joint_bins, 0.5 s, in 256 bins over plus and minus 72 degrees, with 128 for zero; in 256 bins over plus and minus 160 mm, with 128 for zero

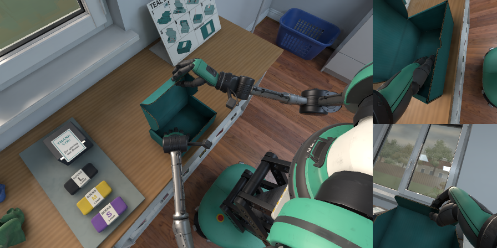R joints 19 24 -36 120 -21 -31 63, 537 0 1041, 69 49 -52, 61 -1 80, 6, tips 13 33 124, 21 53 125, 5 56 125, -13 57 123, -27 56 110. L joints 27 37 -42 108 43 -77 -4, 419 127 795, -17 22 -96, -65 71 27, 32, tips 55 -104 74, 27 -144 97, 5 -157 97, -18 -145 97, -40 -123 85. Torso joints 283. Base. Camera 248 317 1545, 27 -37 -89, -77 -64 3

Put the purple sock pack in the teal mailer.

135 142 132 144 159 105 123 79 129 124 128 128 134 127 127 135 128 128 134 127 128 137 127 133 125 128 130 129 121 131 35 128 128 128 128 128 128 128 128 128 128 128 128 128 128 128 128 128 128 128
